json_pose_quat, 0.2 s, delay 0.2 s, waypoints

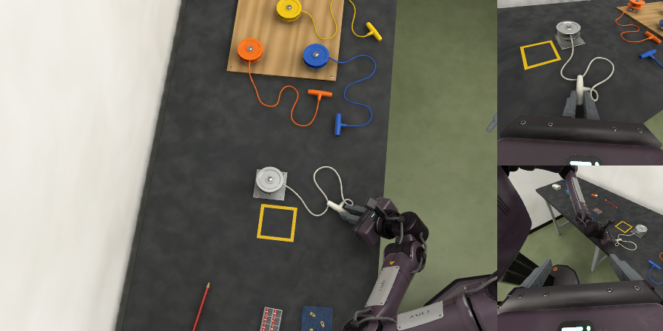R 321 -56 317, -12 77 -63, 99 17 2, 110. L 493 238 21, 73 21 -64, 27 -96 0, 13. Camera 53 776 1854, 35 -21 -91, -61 -79 -5
{"right": {"position": [0.321, -0.056, 0.317], "rotation": [0.323, -0.579, -0.692, -0.287], "gripper": 0.110}, "left": {"position": [0.493, 0.238, 0.021], "rotation": [0.060, -0.898, -0.125, -0.417], "gripper": 0.013}}

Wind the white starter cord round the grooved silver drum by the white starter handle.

{"right": {"position": [0.320, -0.057, 0.317]}, "left": {"position": [0.493, 0.243, 0.052], "rotation": [0.055, -0.899, -0.122, -0.418], "gripper": 0.000}}
